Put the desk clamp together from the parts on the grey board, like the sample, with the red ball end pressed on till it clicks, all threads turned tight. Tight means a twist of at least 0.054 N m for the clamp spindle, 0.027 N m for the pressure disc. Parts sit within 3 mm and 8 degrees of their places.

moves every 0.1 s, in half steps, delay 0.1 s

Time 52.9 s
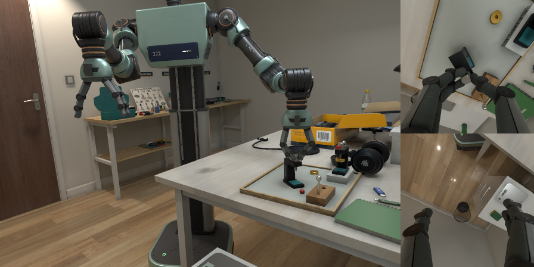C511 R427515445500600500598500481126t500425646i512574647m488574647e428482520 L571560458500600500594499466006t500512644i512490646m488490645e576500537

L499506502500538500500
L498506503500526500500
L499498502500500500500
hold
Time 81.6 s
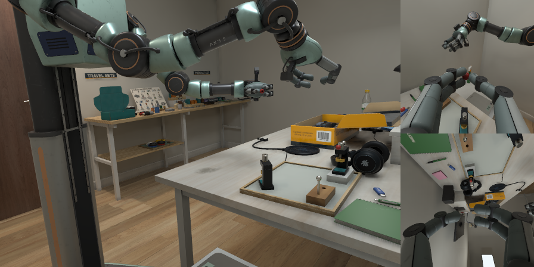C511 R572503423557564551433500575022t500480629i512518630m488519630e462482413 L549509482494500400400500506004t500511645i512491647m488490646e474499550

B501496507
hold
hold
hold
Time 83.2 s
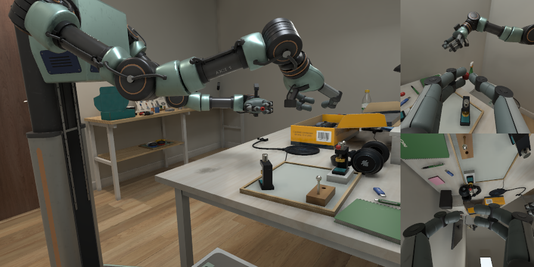C511 R573520425556564552432500573022t500480629i512518630m488519630e464495413 L550525484496500400400500504004t500511645i512491647m488490646e473511549

R497536501e503536499 L497536501e506536499
R497536501e503536499 L497536501e506536499
R497540501e503538499 L497540501e506538499
R497538501e503536499 L497538501e506538499
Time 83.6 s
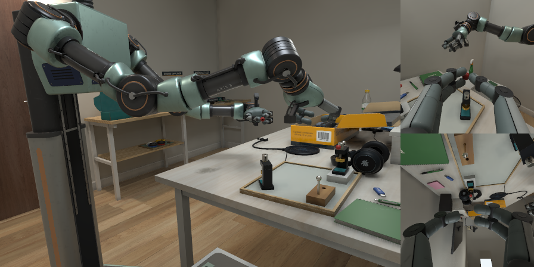C511 R573528425556564552432500573022t500480629i512518630m488519630e464504413 L550534484496500400400500504004t500511645i512491647m488490646e473520549

R497538501e503536499 L497538501e506538499
R497538501e503536499 L497540501e506536499
R497536501e503536499 L497536501e506536499
R497538501e503536499 L497536501e506538499
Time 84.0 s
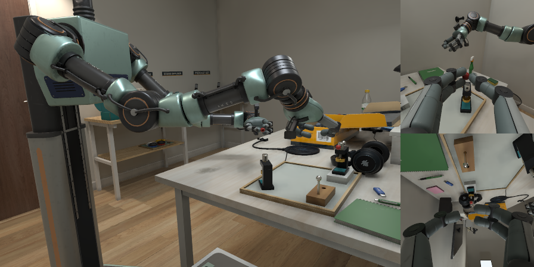C511 R573537425556564552432500573022t500480629i512518630m488519630e464513413 L550543484496500400400500504004t500511645i512491647m488490646e473529549

R497538501e503536499 L497538501e506538499
R497540501e503538499 L497542501e506538499
R497538501e503538499 L497538501e504538498
R497536501e503536499 L498534499e504536498
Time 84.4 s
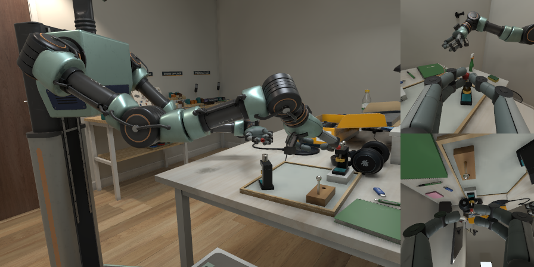C511 R573546425556564552432500573022t500480629i512518630m488519630e464522413 L550552484496500400400500504004t500511645i512491647m488490646e473538549

R497538501e503536499 L497538501e504536498
R497534501e503536499 L497534501e504538498
R497524501e506534499 L497524501e503538499
R497514501e506520499 L497514501e503524499
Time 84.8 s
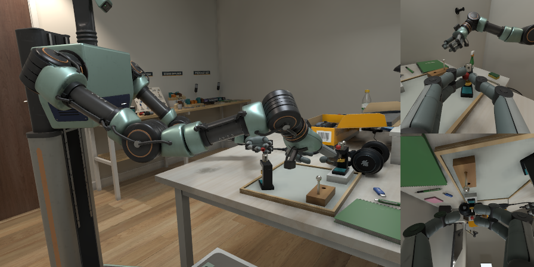C511 R573554426556564552432500573022t500480629i512518630m488519630e464531413 L550560484496500400400500504004t500511645i512491647m488490646e473547549

hold
hold
hold
hold
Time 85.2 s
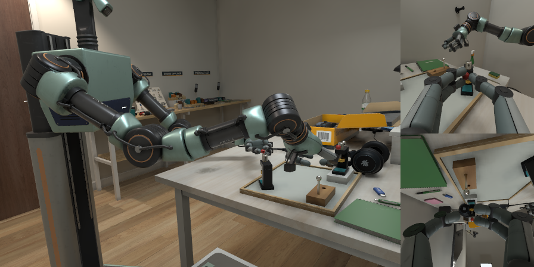C511 R573556426556564552432500573022t500480629i512518630m488519630e464534413 L549561484496500400400500504004t500511645i512491647m488490646e473551549

L498500499
R497502498
R495514497
R495528497
R502540501500502500500
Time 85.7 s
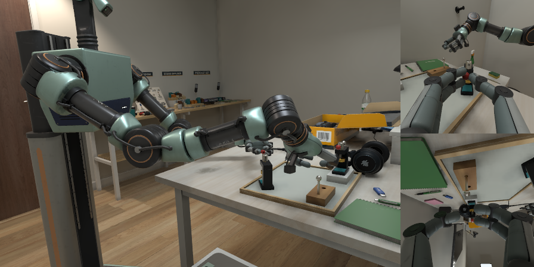C511 R573557425556564552432500573022t500480629i512518630m488519630e464534413 L550562484496500400400500504004t500511645i512491647m488490646e473551549

R507546507
R511536512
R513524513
R512516515
